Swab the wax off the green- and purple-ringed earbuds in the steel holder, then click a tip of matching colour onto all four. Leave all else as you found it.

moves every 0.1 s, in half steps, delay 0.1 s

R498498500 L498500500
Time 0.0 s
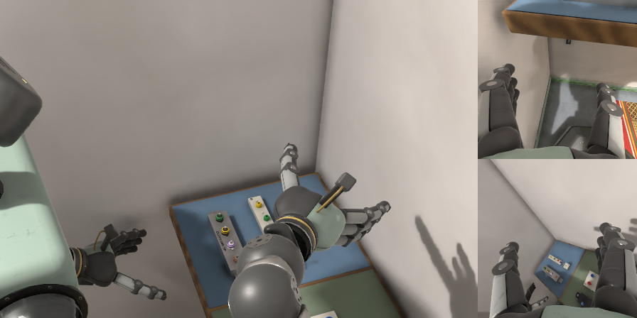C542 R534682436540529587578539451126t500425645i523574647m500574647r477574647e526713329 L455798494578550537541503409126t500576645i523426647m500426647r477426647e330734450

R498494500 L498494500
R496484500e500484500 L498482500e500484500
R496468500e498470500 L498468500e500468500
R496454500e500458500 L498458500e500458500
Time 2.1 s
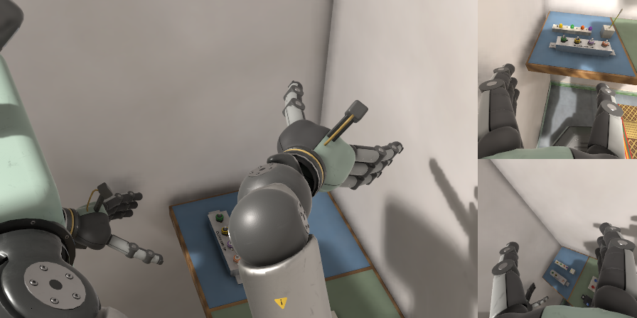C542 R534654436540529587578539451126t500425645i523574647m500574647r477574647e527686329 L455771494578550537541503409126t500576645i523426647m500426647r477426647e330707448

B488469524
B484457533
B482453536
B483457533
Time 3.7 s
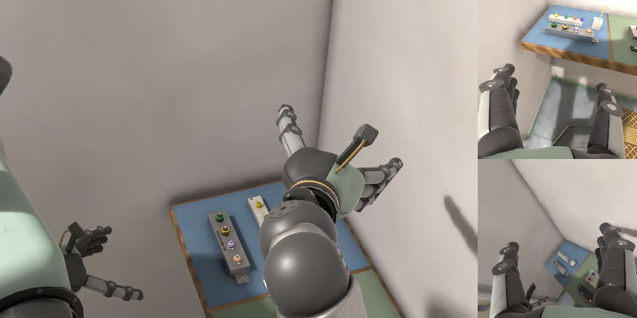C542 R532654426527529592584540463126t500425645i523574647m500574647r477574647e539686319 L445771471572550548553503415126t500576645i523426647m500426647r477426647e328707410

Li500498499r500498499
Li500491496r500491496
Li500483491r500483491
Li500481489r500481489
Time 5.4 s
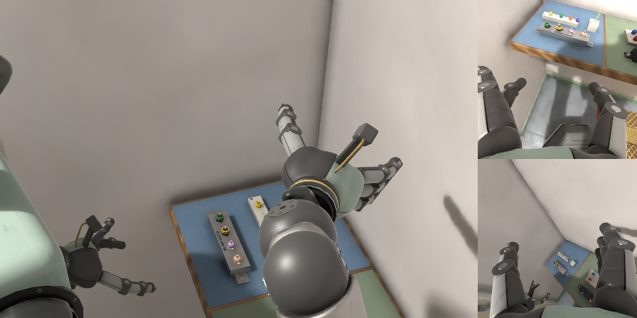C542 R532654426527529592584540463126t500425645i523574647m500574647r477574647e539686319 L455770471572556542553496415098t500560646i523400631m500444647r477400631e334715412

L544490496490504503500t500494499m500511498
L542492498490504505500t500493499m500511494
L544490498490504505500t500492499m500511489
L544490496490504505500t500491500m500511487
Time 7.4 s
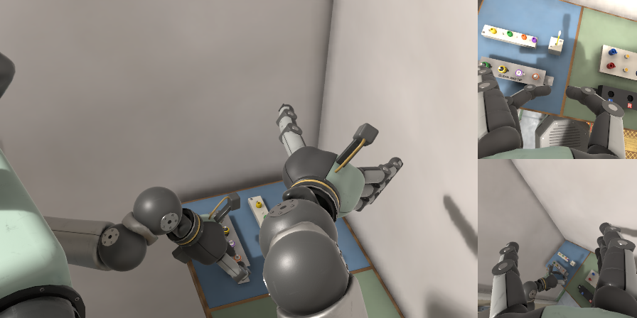C542 R532654426527529592584540463126t500425645i523574647m500574647r477574647e539685319 L503760468552581526547498412014t500520628i523401633m500488628r477401633e398738473

L506492495501500506500i500496496m500494503r500496496e531488525
hold
L500498498i500496496r500496496
Li500496496r500496496
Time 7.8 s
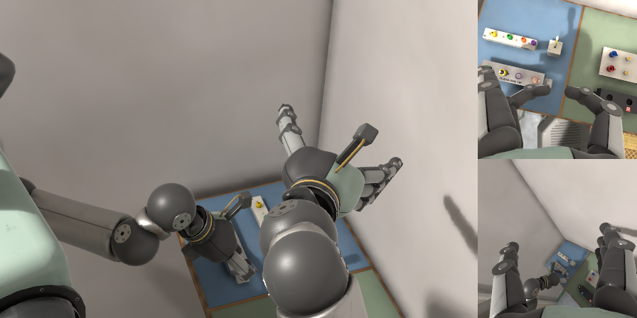C542 R532654425527529592584540463126t500425645i523574647m500574647r477574647e539685319 L505759468549583526547500412019t500520629i523402633m500483630r477402633e402735477

L498498498i500496496r500496496
L504500502500500504500
L517504508499498512500
L534510519500496518500
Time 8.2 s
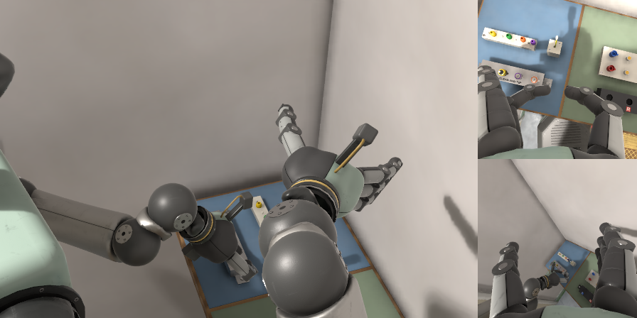C542 R532654425527529592584539463126t500425645i523574647m500574647r477574647e539685319 L506760468547584527547502412019t500520629i523402633m500482630r477402633e405735477

L547516530500496522500i500496496r500496496
L558522539500496522500
L564532542500496522500
L556536537502498518500r500493494
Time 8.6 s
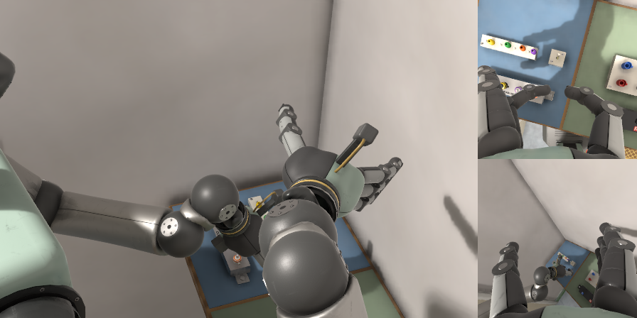C542 R532654425527529592584540463126t500425645i523574647m500574647r477574647e539685319 L519766477529592527549510414019t500520629i523402633m500482630r477402633e422734470

L537536527501498512500i500496496
L522530520501498506500r500496496
L511520513
L503510506
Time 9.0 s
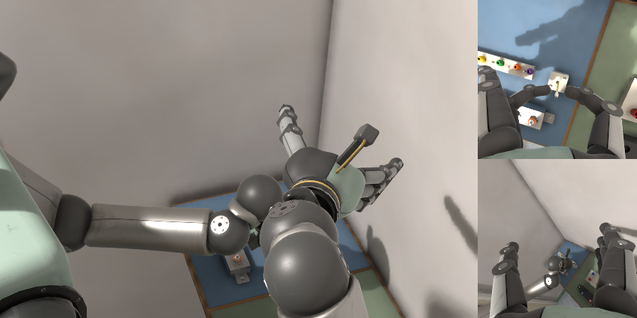C542 R532654425527529592584540463126t500425645i523574647m500574647r477574647e539685319 L525773481522594527549513414019t500520629i523402634m500482630r477399631e429734463

Li500496496r500496497
Lr500496496
hold
Lr500499499
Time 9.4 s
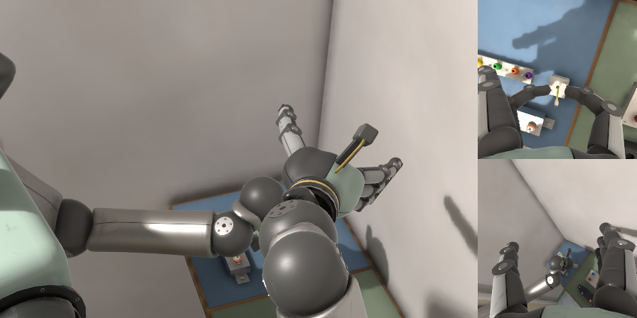C542 R532654425527529592584540463126t500425645i523574647m500574647r477574647e539685319 L525773481523593528549513414019t500520629i523403634m500482630r477398630e429734462

hold
Li500496497
hold
hold
L496496500i500496496
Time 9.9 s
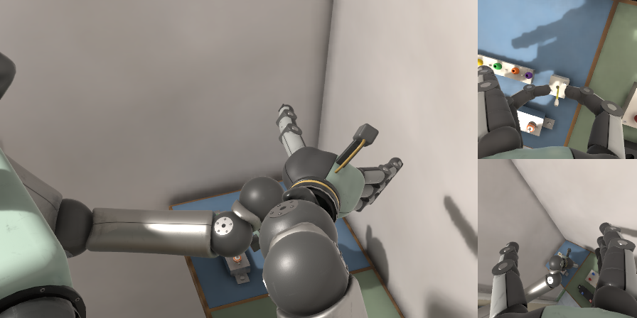C542 R532654425527529592584540463126t500425645i523574647m500574647r477574647e539685319 L525773481523593528549513414019t500520629i523401632m500482630r477397629e429734462

hold
Li500496497
Li500497498
Li500496497
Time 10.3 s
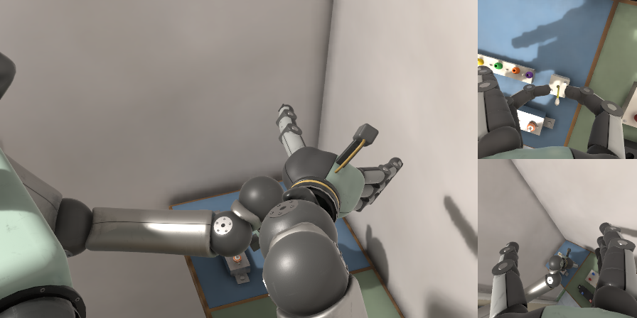C542 R532654425527529592584540463126t500425645i523574647m500574647r477574647e539685319 L525773481523593528549513414019t500520629i523399630m500482630r477397629e429734462

Li500499499
hold
hold
hold
L498498500
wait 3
L498498502
hold
L498498500
hold
hold
L498498500t500498500m500502500
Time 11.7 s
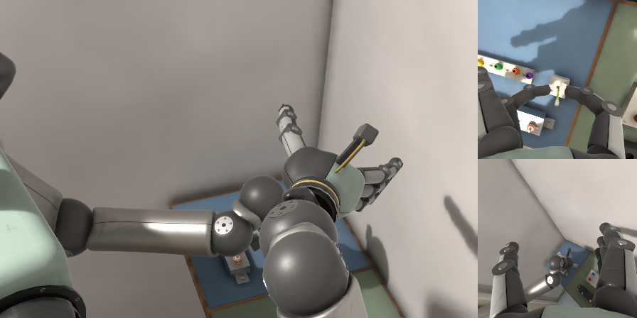C542 R532654425527529592584540463126t500425645i523574647m500574647r477574647e539685319 L525773481523593528549513414019t500520629i523398629m500483631r477397629e429734462

Lt500495500m500505500
Lt500495500
Lt500496500m500505500
Lt500496500m500505500
Lm500505500
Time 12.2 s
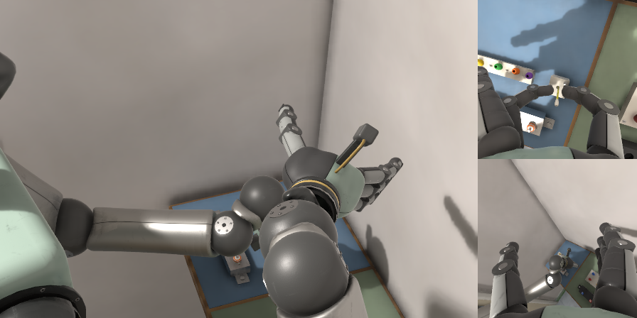C542 R532654425527529592584540463126t500425645i523574647m500574647r477574647e539685319 L525773481523593528549513414007t500514629i523398629m500489631r477397629e429734462

Lt500496500m500505500
Lt500496500m500505500
Lt500496500m500505500
Lt500495499
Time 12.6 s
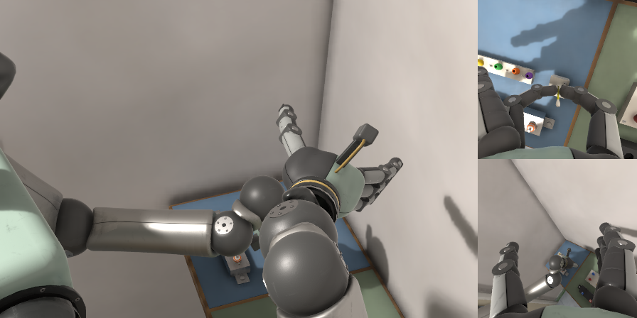C542 R532654425527529592584540463126t500425645i523574647m500574647r477574647e539685319 L525773481523593528549513414000t500511630i523398629m500494631r477397629e429734462

Lt500500499m500502499
Lt500498497i500503502m500504496r500504503
Lt500498497i500506505m500506495r500506505
Li500506505r500506505
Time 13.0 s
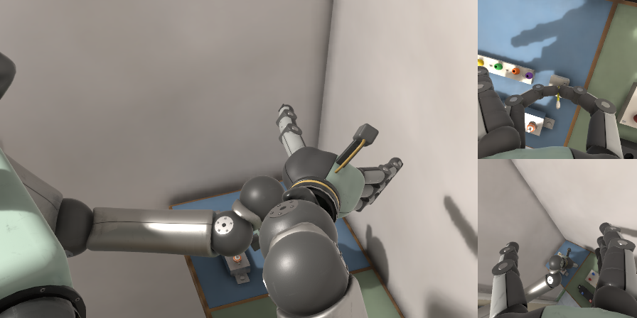C542 R532654425527529592584540463126t500425645i523574647m500574647r477574647e539685319 L526773481523593528549513414000t500511628i523401632m500495630r477401632e429734462

Lt500496498i500506505m500506497r500506505
Li500506505r500506505
Li500507505r500507505
Li500507504r500507504
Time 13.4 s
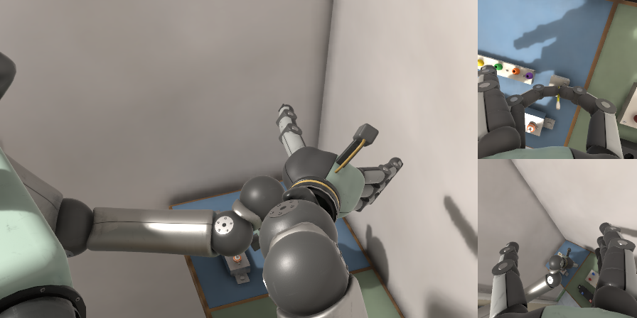C542 R532654425527529592584540463126t500425645i523574647m500574647r477574647e539685319 L526773481523593528549513414000t500510628i523407637m500495630r477407637e429734462

Li500505503r500507504
Li500506503r500507504
Li500507504r500507504
Lr500507504
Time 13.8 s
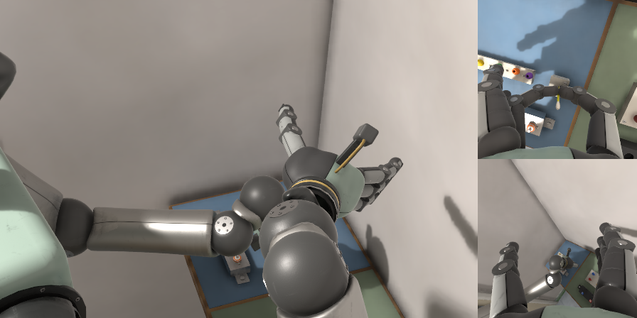C542 R532654425527529592584540463126t500425645i523574647m500574647r477574647e539685319 L526773481523593528549513414000t500510628i523416642m500495630r477417643e429734462

Li500506503
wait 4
Li500502501r500501500
hold
hold
Lt500498499i500500499m500503498
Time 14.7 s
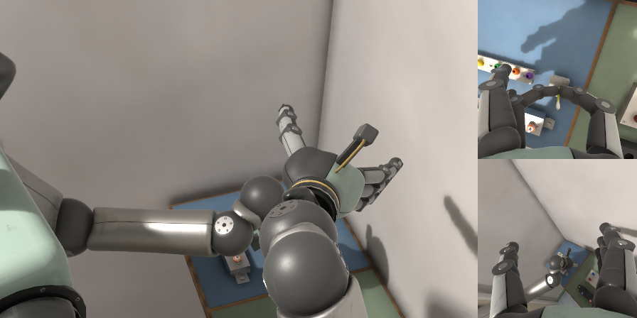C542 R532654425527529592584540463126t500425645i523574647m500574647r477574647e539685319 L526773481523593528549513414000t500510628i523422645m500495630r477422645e429734462

Lt500501500i500499499m500501500r500499500
Lm500499500
Lt500501500i500499500
Lt500501500m500499500
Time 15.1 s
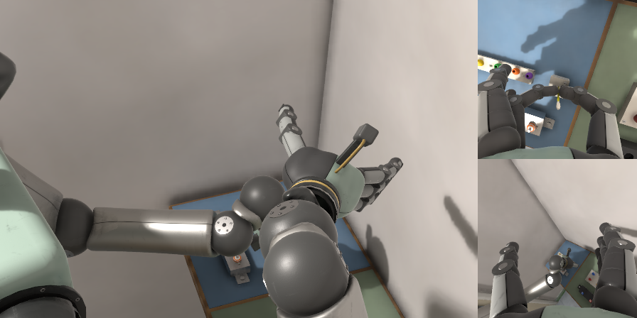C542 R532654425527529592584540463126t500425645i523574647m500574647r477574647e539685319 L525773481523593528549513414000t500511629i523421644m500494630r477420645e429734462

Lt500502500m500499500
Lt500506500i500498499m500494500r500499499
Lt500507500i500488493m500491500r500488493
Lt500504500i500486492m500493500r500486492
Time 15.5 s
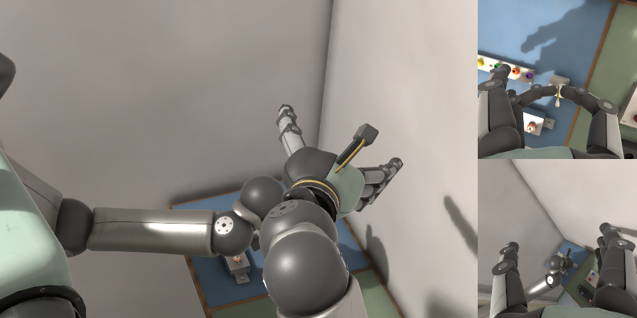C542 R532654425527529592584540463126t500425645i523574647m500574647r477574647e539685319 L525773481523593528549513414008t500516629i523418643m500489630r477418643e429734462

Lt500501500i500486492r500486492
Li500489492r500488491
Li500490492r500491493
Lr500493494
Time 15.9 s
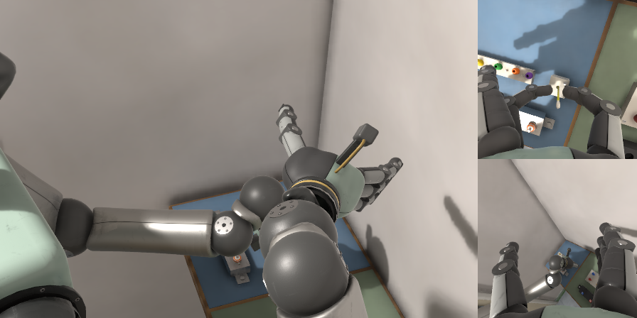C542 R532654425527529592584540463126t500425645i523574647m500574647r477574647e539685319 L525773481523593528549513414013t500517629i523401632m500485630r477400632e429734462

Li500495496
hold
Lr500498498
Lr500497497
hold
L496500498
hold
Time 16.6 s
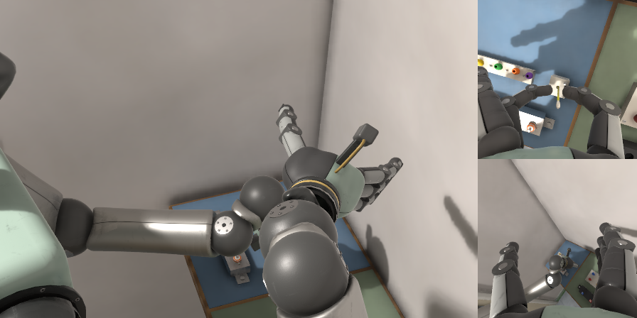C542 R532654425527529592584540463126t500425645i523574647m500574647r477574647e539685319 L525773481523593528549513414013t500517629i523398629m500485630r477400631e429734462

L496498498
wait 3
Lt500497500m500503500r500498498
Lt500495500m500505500
hold
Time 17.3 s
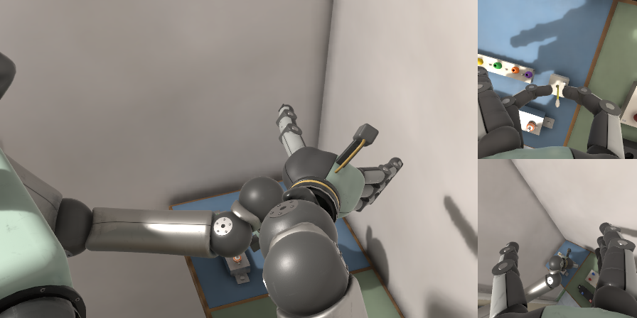C542 R532654425527529592584540463126t500425645i523574647m500574647r477574647e539685319 L525773481523593528549513414009t500515629i523398629m500487630r477400632e429734462

Lt500496500m500505500
Lt500496500m500505500
Lm500505500
Lt500496500m500504500
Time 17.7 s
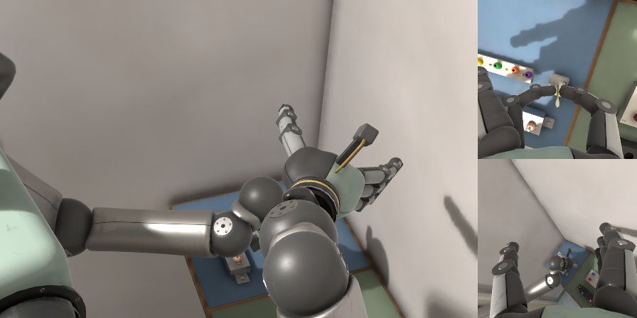C542 R532654425527529592584540463126t500425645i523574647m500574647r477574647e539685319 L525773481523593528549513414001t500511629i523398629m500492631r477400632e429734462

Lt500500499m500502499
Lt500499498i500503503m500504497r500499499
Lt500497497i500506505m500507495r500503502
Li500506505r500506505
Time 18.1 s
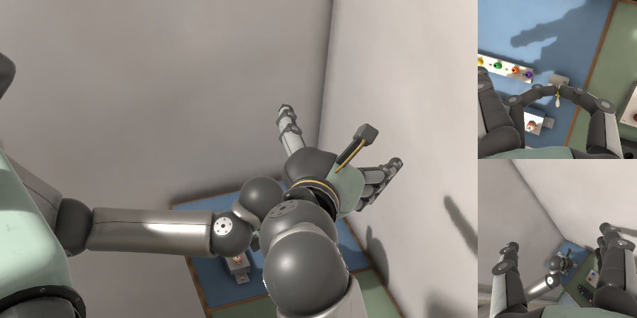C542 R532654425527529592584540463126t500425645i523574647m500574647r477574647e539685319 L525773481523593528549513414000t500510628i523400631m500494630r477402634e429734462

Lt500496498i500506505r500506505
Li500506505m500506497r500504503
Li500506505r500503502
Li500506504r500503502
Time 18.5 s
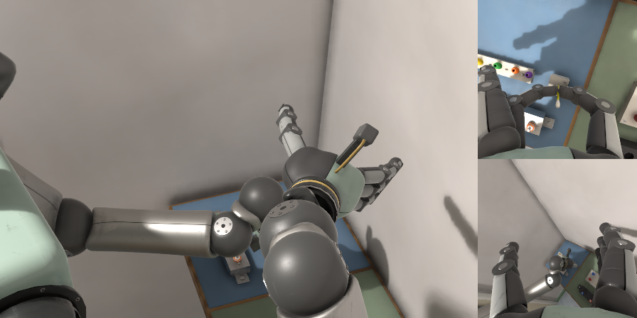C542 R532654425527529592584540463126t500425645i523574647m500574647r477574647e539685319 L525773481523593528549513414000t500510628i523407637m500494630r477409639e429734462

L496496500t500494497i500503502m500510494r500501501
L496490500t500493496i500502501m500513492r500501501
L498482500i500504502
L498474500t500492495
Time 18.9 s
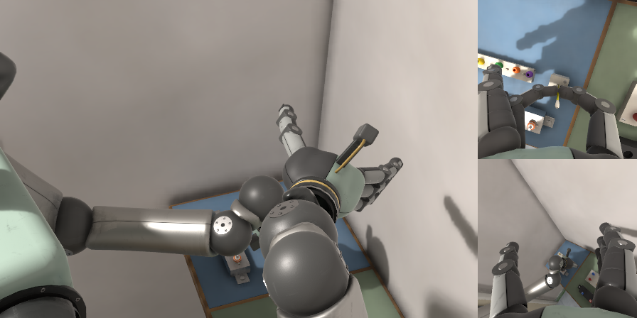C542 R532654425527529592584540463126t500425645i523574647m500574647r477574647e539685319 L525771481523593528549514414000t500510628i523412640m500495630r477411640e429734464

L496470500i500505503
L496468500i500505503
L485468507500500502500
L468472519498500502500
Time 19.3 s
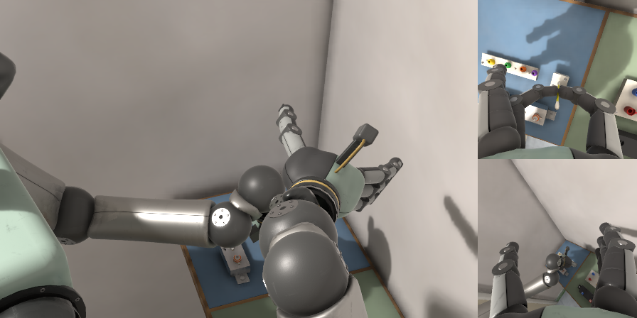C542 R532654425527529592584540463126t500425645i523574647m500574647r477574647e539685319 L523764482522593528549514414000t500510628i523418644m500495630r477411640e429732469

L447480535496500502500
L430490547496500502500
L423496552496500502500
L419500554494500505500
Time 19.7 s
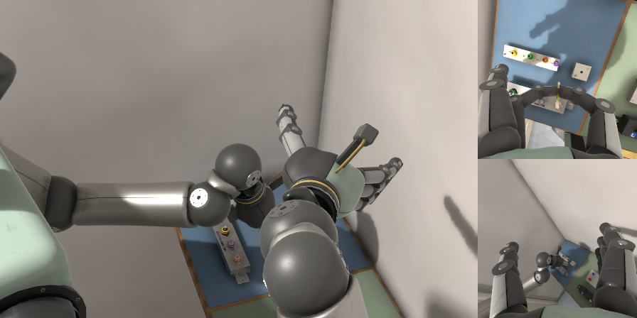C542 R532654425527529592584540463126t500425645i523574647m500574647r477574647e539685319 L510762490521594525549512414000t500510628i523418644m500495630r477411640e418733475

L419502554494500505500
L426504549494500505500
L436502542494500505500
L447502535494500505500
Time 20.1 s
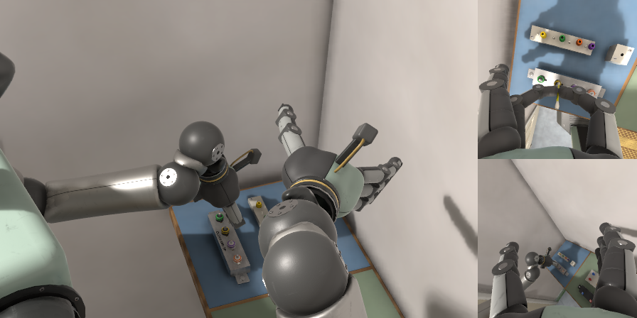C542 R532654425527529592584540463126t500425645i523574647m500574647r477574647e539685319 L494763501518596521549510413000t500510628i523418644m500495630r477411640e406736476

L460500526e482500506
L474500519496500502500
L483500512
hold
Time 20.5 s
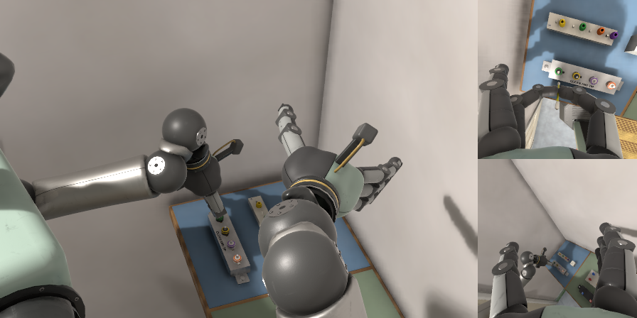C542 R532654426527529592584540463126t500425645i523574647m500574647r477574647e539685319 L488763505517597518548508413000t500510628i523418644m500495630r477411640e402736476

L498498500500500502500
hold
hold
L507500505496500504500
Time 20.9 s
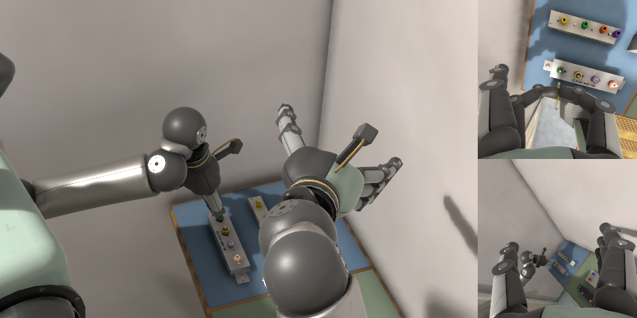C542 R532654426527529592584540463126t500425645i523574647m500574647r477574647e539685319 L488763505516597518548508413000t500510628i523418644m500495630r477411640e402736476

L515500511491500507500
L519502512492500505500
L517504508
L509504505
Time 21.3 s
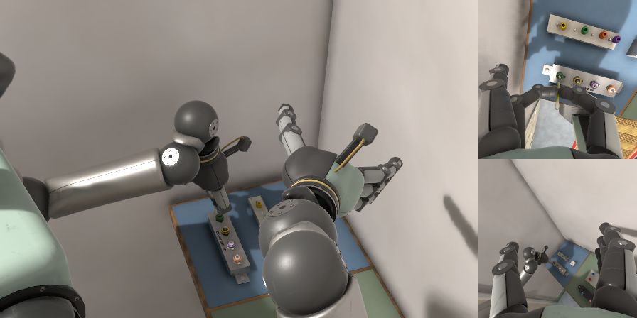C542 R532654426527529592584540463126t500425645i523574647m500574647r477574647e539685319 L492764508512598513548506412000t500510628i523418644m500495630r477411640e409735476

L504504502
L500506502
L500504502
L498502500
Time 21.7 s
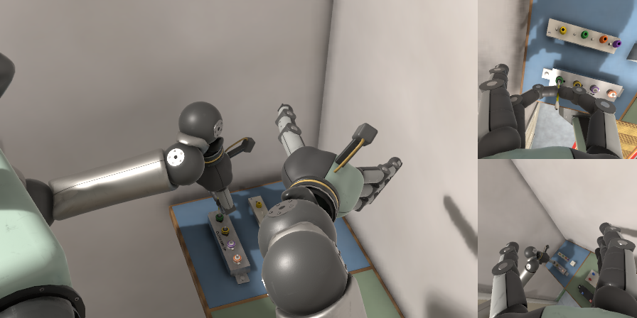C542 R532654425527529592584539463126t500425645i523574647m500574647r477574647e539685319 L493765508512598513548506412000t500509628i523418644m500494630r477411640e410735475

hold
hold
hold
L496502502
